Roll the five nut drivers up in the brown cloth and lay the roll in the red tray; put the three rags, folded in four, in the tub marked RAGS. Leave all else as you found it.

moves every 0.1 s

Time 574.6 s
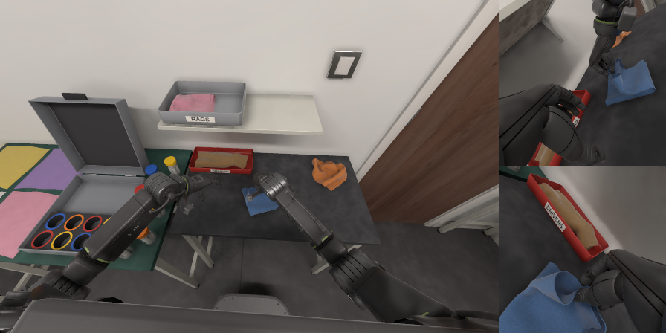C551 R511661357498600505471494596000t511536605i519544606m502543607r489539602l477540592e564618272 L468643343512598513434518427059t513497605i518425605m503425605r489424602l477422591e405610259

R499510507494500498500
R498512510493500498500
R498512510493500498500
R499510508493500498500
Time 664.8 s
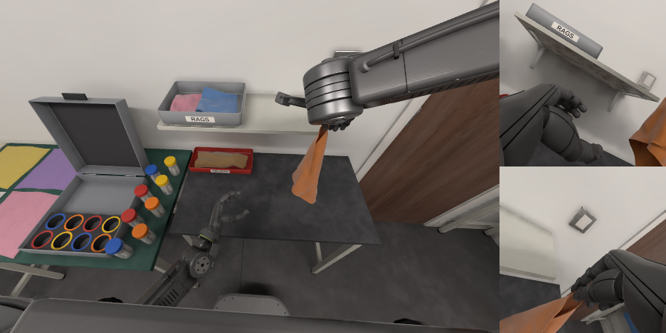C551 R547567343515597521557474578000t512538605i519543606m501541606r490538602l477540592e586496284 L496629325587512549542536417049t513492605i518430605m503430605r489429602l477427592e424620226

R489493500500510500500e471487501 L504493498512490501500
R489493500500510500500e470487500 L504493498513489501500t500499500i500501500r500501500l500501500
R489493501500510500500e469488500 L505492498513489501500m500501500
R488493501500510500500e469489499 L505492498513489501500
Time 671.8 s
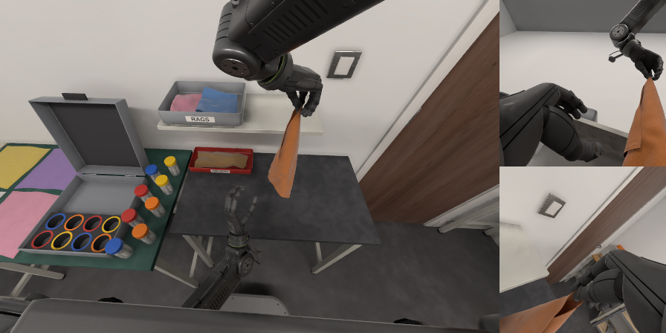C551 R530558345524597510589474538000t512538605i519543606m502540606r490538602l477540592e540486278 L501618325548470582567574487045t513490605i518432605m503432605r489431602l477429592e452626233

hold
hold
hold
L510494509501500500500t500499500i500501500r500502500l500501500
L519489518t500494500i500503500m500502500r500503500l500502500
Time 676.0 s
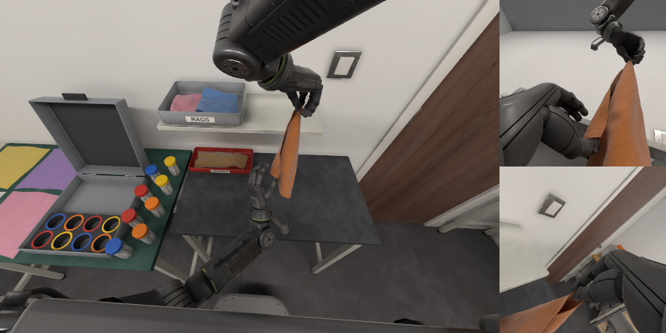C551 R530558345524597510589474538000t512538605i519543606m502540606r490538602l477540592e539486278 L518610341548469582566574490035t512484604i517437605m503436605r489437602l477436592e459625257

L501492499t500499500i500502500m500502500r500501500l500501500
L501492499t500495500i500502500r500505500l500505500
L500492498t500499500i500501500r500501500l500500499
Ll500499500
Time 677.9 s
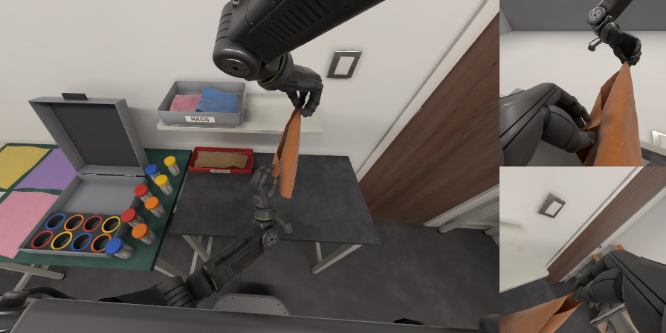C551 R530558345524597510589474538000t512538605i519543606m502540606r490538602l477540592e539486278 L520609341548469582566574490011t513473604i517449606m503449606r489450602l477448592e458625259

Lt501491497i500506498m500503498r500506500l500506500
Lt501483494i500511496m500506498r500506500l500506500
Lt502479491i500512495m500507497
L501500498t501485494
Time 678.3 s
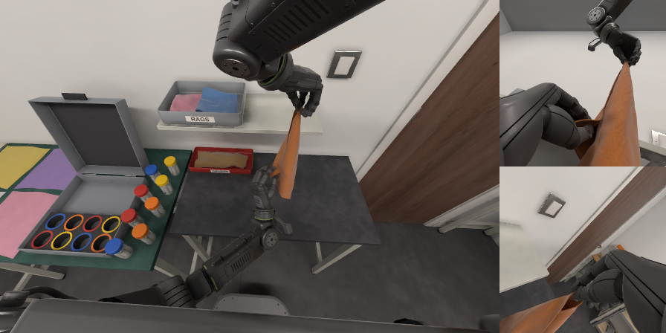C551 R530558345524597510589474538000t512538605i519543606m502540606r490538602l477540592e539486278 L520609341548469582566574490000t514465602i518454604m503454604r489456602l477454592e458625259

Lr500502500l500502499
L501500498t501486494m500502500
Li498511496
Lm500503499r500501500l500501500
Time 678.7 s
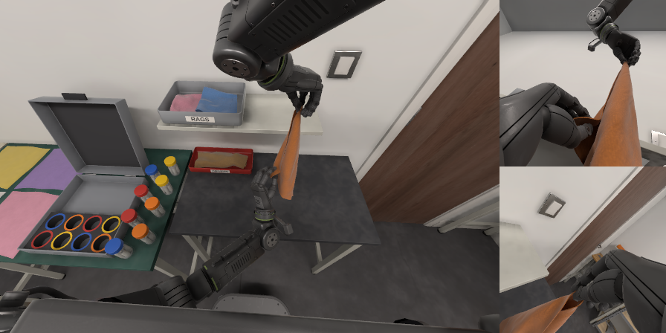C551 R530558345524597510589474538000t512538605i519543606m502540606r490538602l477540592e539486278 L521609341548469582566574490000t514464602i518453605m503456604r489457602l477456591e458625259

Lt501486493r500501500
Lt502485493i500512495m501503499r500502500l500502500
hold
hold
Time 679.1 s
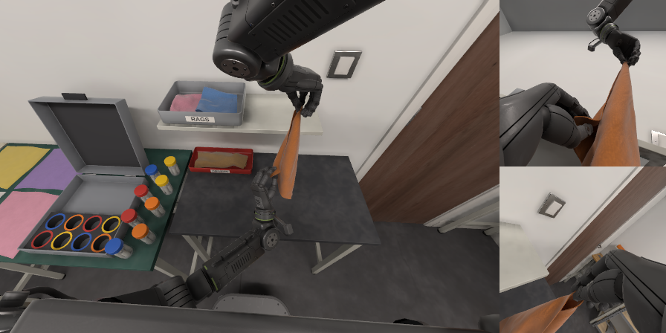C551 R530558345524597510589474538000t512538605i519543606m502540606r490538602l477540592e539486278 L521609341548469582566574490000t513464602i518454605m504456604r489459602l477457591e459625259

hold
hold
hold
hold
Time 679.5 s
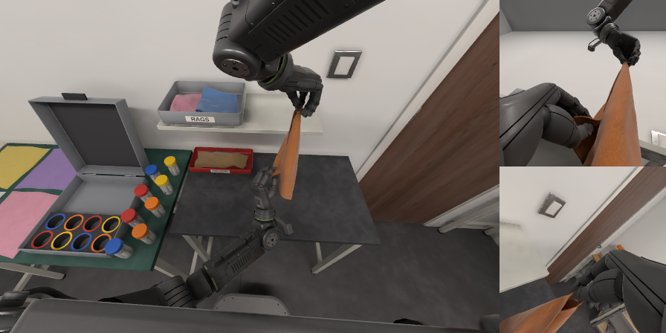C551 R530558345524597510589474538000t512538605i519543606m502540606r490538602l477540592e539486278 L521609341548469582566574490000t514464602i519454605m504456604r489459602l477458591e459625259

hold
hold
hold
hold
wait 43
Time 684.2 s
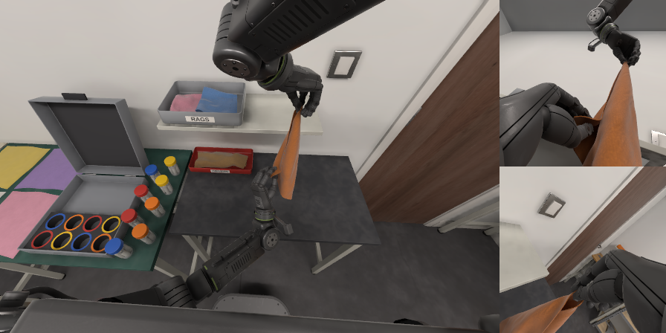C551 R530558345524597510589474538000t512538605i519543606m502540606r490538602l477540592e539486278 L521609341548469582566574490000t514464602i519454605m504456604r489459602l477458591e459625259

R505500498500495500500e511497500 L498498493501501503500
R510501497500488500500e524495499 L496496487502502506500
R514502496500484500500e535494500 L495495484503503509500
R514503496501483500500e538496500 L495494485503504509500
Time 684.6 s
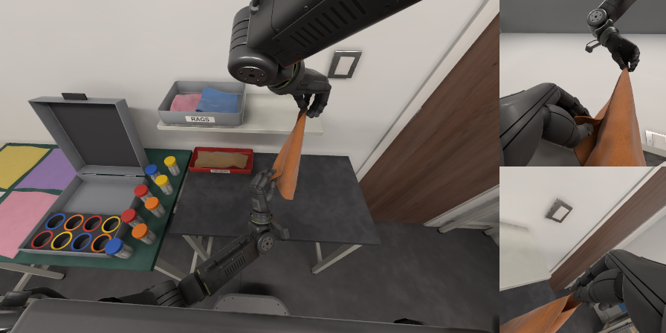C551 R533558345522597513582474550000t512538605i519543606m502540606r490538602l477540592e546484278 L520608337552471580560579490000t514464602i519454605m504456604r489459602l477458591e454626257

R514505496501483500500e536497499 L495494487503504509500
R514506497500483501500e537499499 L494495489503504509500
R514506497500482500500e540502500 L494495492503503509500
R514507496500482500500e543505502 L494495494503503509500
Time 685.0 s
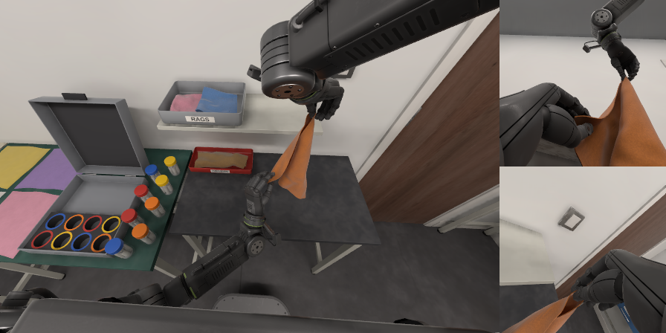C551 R538561344519597518569474567000t511538605i519543606m502540606r490538602l477540592e560484277 L518606333559475577550586489000t514464602i519454605m504456604r489459602l477458591e446626255

R515508496500482500500e545508501 L494494497503503509500
R515508496500481500500e544509498 L494494499503504510500
R516509497500480500500e546512497 L493494502503504510500
R516510496500479500500e551517497 L492494505503504511500
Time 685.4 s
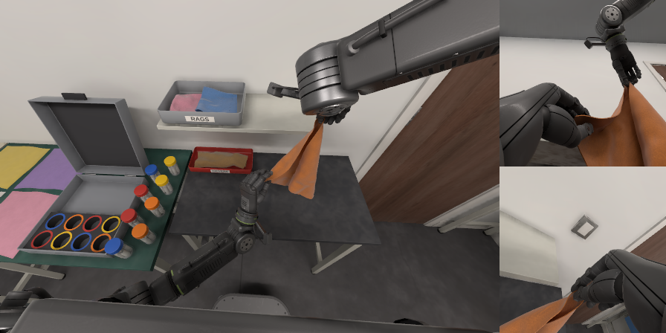C551 R544564344514597522551474582000t511538605i519543606m501541606r490538602l477540592e576487277 L516604333565480573539592490000t514464602i519454605m504456604r489459602l477458591e438625256

R516512496500478500500e555523498 L492494507503504511500
R516514496500478500500e556529497 L492494508503504511500
R516514497500478500500e555533494 L493494509503504510500
R515515497500478500500e553537492 L493495510503504510500
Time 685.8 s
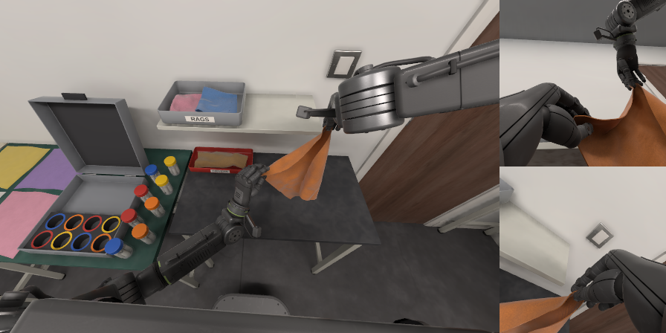C551 R549569343507597525527474593000t511538605i519543606m501541606r490538602l477540592e596496276 L513603337571487570525596492000t514464602i519454605m504456604r489459602l477458591e430622260

R513515497500479500500e549539490 L495496509503504510500
R511515496501480500500e544541489 L496498508502504510500
R509514496502483501500e538540489 L498499507502503508500
R508514495502486501500e533540489 L499499507501503506500
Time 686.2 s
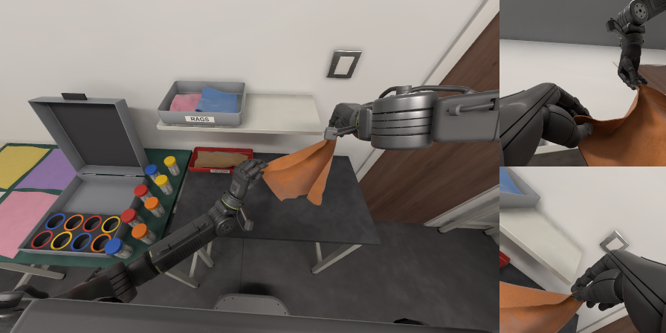C551 R553574342501596527504473596000t511538605i519542606m501541607r490538602l477540592e612510272 L512602340575494566514599494000t514463602i519454605m504456604r489459602l477458591e425619265

R508515495502488501500e529539489 L499500507501503504500
R507516494503488500500e527539487 L499501507501503504500m500504498
R506516493503488501500e523538485 L500501507501503504500
R506516491503488501500e521537482 L500501507501504504500t501485493
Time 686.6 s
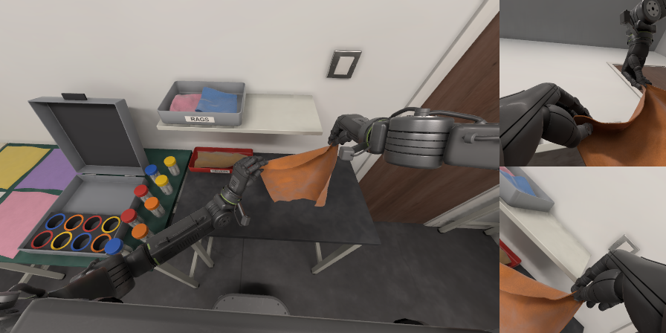C551 R556580340496595530490470595000t511538605i519542606m501541607r490538602l477540592e621524267 L513603343578497563509599494000t514463602i519454605m504456604r489459602l477458591e423617269

R506516490502488501500e518535481 L500501508501504504500
R505516490502488500500e517534480 L499501508500503504500
R504516490503488500500e513530480 L499501507500503505500
R504516490503488501500e511528479 L499502506500503505500
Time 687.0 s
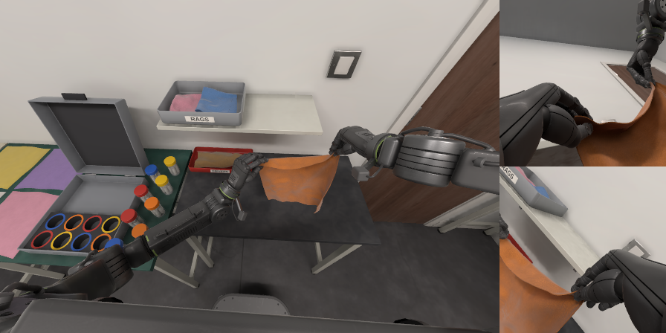C551 R557586337491594532476467591000t511538605i519542606m501541607r490538602l477540592e627536260 L513603346580501559503600494000t514463602i519454605m504456604r489459602l477458591e421615273

R503515489503488501500e509525479 L499501506501503505500
R503514489502488501500e508523479 L500501506501503504500
R502513488502488500500e506521481 L500501505501503504500
R501512489503488501500 L500501504501503504500
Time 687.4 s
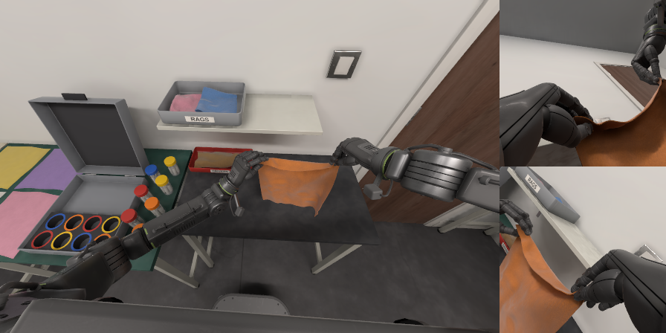C551 R558592333485593533463464586000t511538605i519542605m501541607r490538602l477540592e630545253 L513604348583505556497600495000t514463602i519454605m504456604r489459602l477458591e420612277

R500511489503488501500 L499500504501504504500
R500511489504489502500 L500500503500504503500
R500510487505490503500 L501500503499505502500
R499510486505491504500 L502500503499505502500
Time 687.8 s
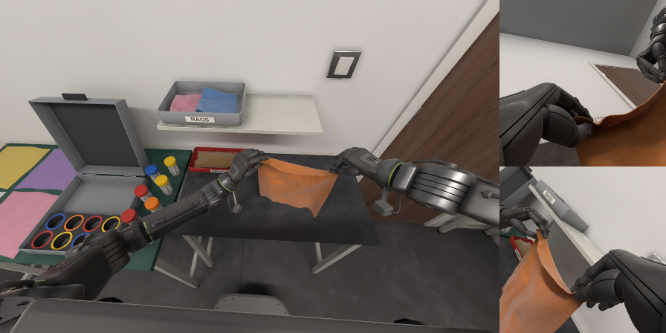C551 R559595330479591535454459579000t511539605i519542605m501541607r490538602l477540592e632550246 L513605349585508553494600496000t514463602i519454605m504456604r489459602l477458591e419610281

R499509485505491505500 L504500503500505502500
R499509485506491505500 L505499502500505502500
R499509484506491505500 L507500501499505502500
R498509484506491505500 L508499502499505502500
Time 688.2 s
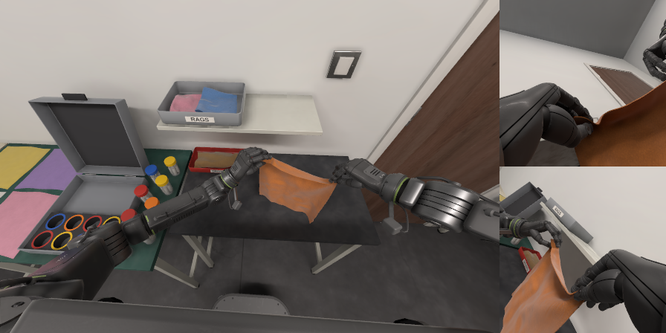C551 R558599325469587539447450569000t511539605i519542605m501541607r490538602l477540592e632553239 L516605350588510546491599495000t514463602i519454605m504456604r489459602l477458591e419608285

R498507485505492505500 L508500501499504501500
R498506487504493504500 L507499501500504501500
R499505488504494503500e501496495 L506500500500503501500
R499505487504493503500e501492497 L507499500499504501500
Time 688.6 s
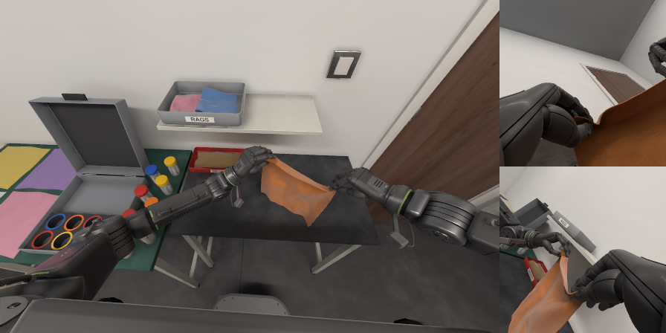C551 R558601320461583541445444561000t511539605i519542605m501541607r490538602l477540592e632554235 L519606351590512542489599495000t514463602i519454605m504456604r489459602l477458591e421606288

R498506486505492504500e500488501 L508500500499504501500e504497505
R497506484505491505500 L509500499499505502500e505496510
R497507484505491505500 L509500499499505502500
R497505485505492505500 L509500499500504501500
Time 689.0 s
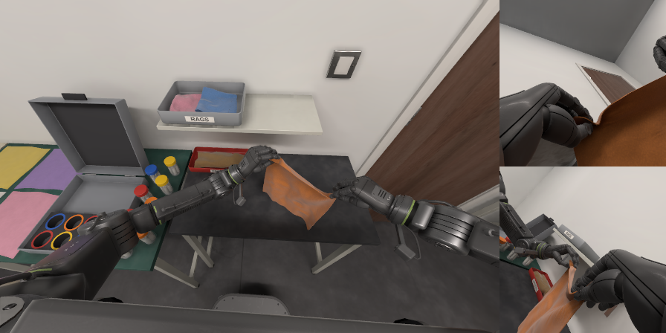C551 R557603315452578542442437552000t511538605i519542605m501542607r490538602l477540592e632550234 L523606351592514536487599495000t514463602i519454605m504456604r489459602l477458591e423605291

R497505485504493505500 L508499499500504501500
R497505485504494505500 L509500497500504501500
R498505486504494505500 L509500497500504501500
R497504486503495505500 L509500498500503501500
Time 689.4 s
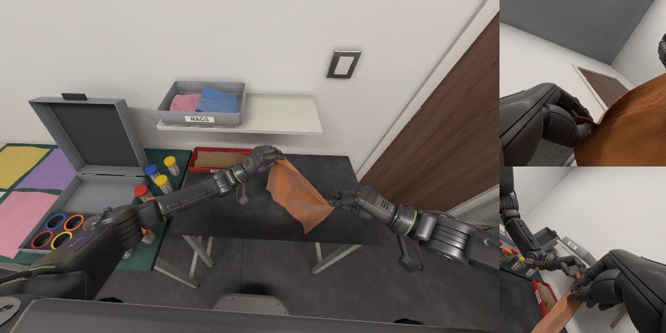C551 R557604311445573542443431545000t511538605i519542605m501542607r490538602l477540592e632550233 L526606350593515532486599495000t514463602i519454605m504456604r489459602l477458591e425604293

R497504487503495505500 L509500498500503501500
R496503487503495505500 L509500497499503501500
R496503487503494505500 L509500496500503501500
R496503487503494505500 L509500496500503501500
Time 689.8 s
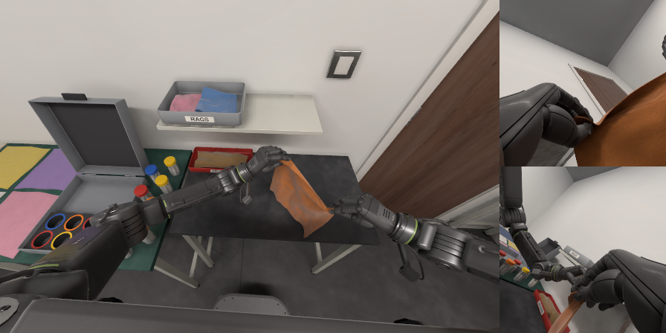C551 R555606306437567540445426537000t511538605i519542605m501541607r490538602l477540592e632550233 L530606350594516528484599496000t514463602i519454605m504456604r489459602l477458591e428603295

R496503488503494505500 L510500496500503500500
R496503488504494505500 L511500496500503500500
R496502488504494505500 L511501496500503501500
R496501488503495505500 L510501495500503501500
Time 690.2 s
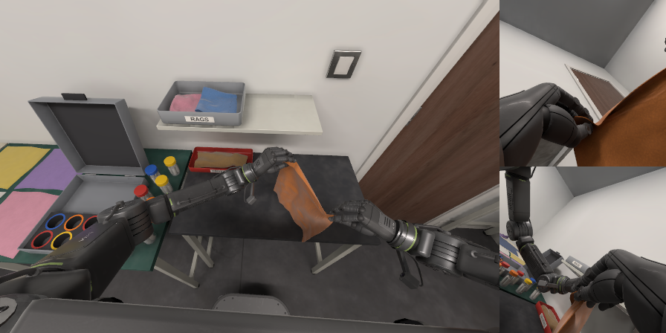C551 R554606302431561539447420530000t511538605i519542605m501541607r490538602l477540592e632552235 L534607348595517525484599496000t514463602i519454605m504456604r489459602l477458591e431603297

R496501489503495505500 L510500495500503501500
R496500492 L507500496
hold
L500500499500501500500
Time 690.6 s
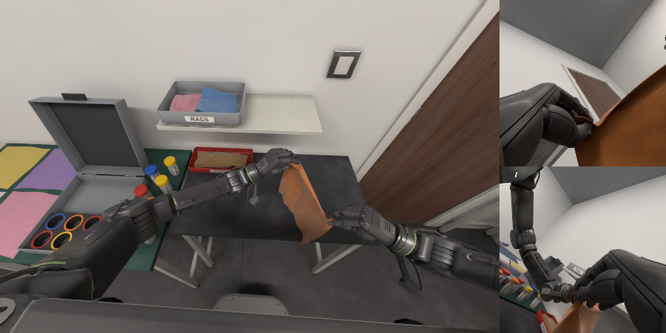C551 R553607300427557538449418526000t511538605i519542605m501541607r490538602l477540592e632553236 L537607347596518523483598496000t514463602i519454605m504456604r489459602l477458591e433602298

R499500498500499500500 L499499499
hold
hold
R499499499
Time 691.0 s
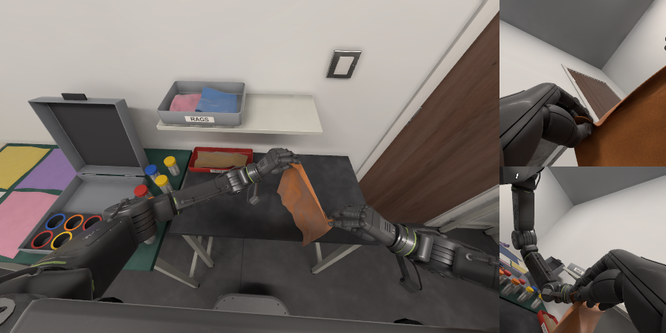C551 R553607300427557537449418526000t511538605i519542605m501541607r490538602l477540592e632553236 L537607347596518522483598496000t514463602i519454605m504456604r489459602l477458591e433602298

hold
R498499500 L498499499
R497498500 L497499499
hold
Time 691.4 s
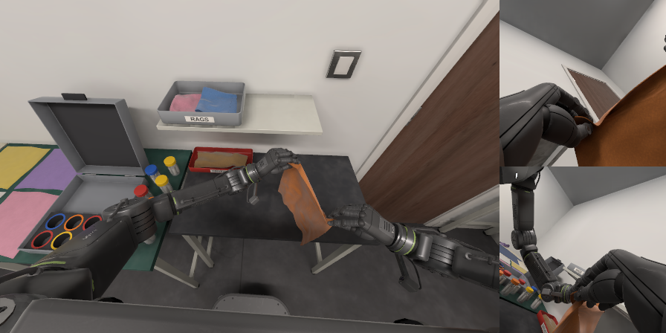C551 R553607300427557537449418526000t511538605i519542605m501541607r490538602l477540592e632553236 L537607347596518522483598496000t514463602i519454605m504456604r489459602l477458591e433602298

R498499499
hold
hold
hold
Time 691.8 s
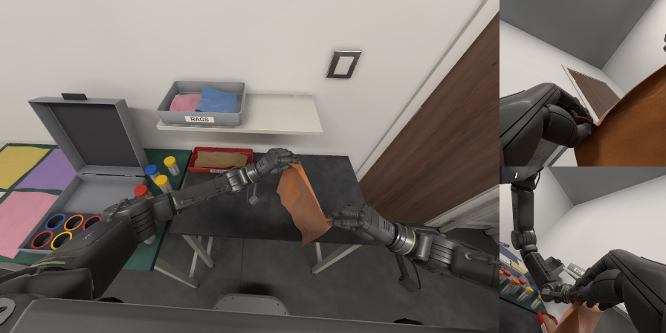C551 R553607300427557537449418526000t511538605i519542605m501541607r490538602l477540592e632553236 L537607347596518522483598496000t514463602i519454605m504456604r489459602l477458591e433602298

hold
hold
hold
hold
